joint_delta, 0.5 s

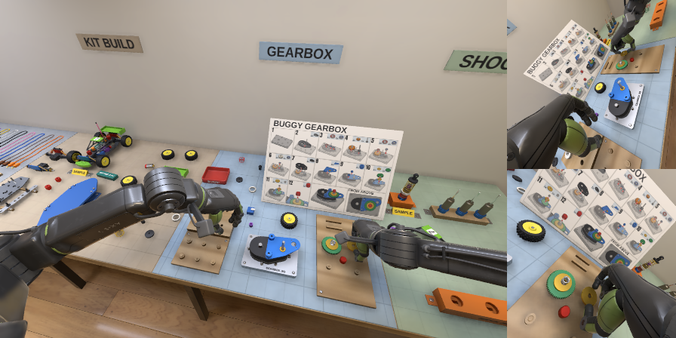R joints 84 48 -117 109 28 -53 92, 500 -200 34, 4 0 -100, 100 1 4, 18, tips 17 24 107, 17 69 108, 6 44 66, -10 42 59, -21 40 54. L joints 41 53 -46 127 -126 71 -159, 422 154 143, 2 0 -100, -79 62 -1, 24, tips 15 -27 125, 24 -66 125, 6 -66 125, -10 -40 66, -22 -39 60. Torso joints 446. Base. Camera 106 17 624, 74 16 -65, 21 -98 0

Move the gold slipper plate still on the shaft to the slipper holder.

R471501495466468531510496t500502498i500496498m500500501r500499500l500500500 L499500499500499499500501t500500500i500500500m500500500r500500500l500500500 T501 B500500500
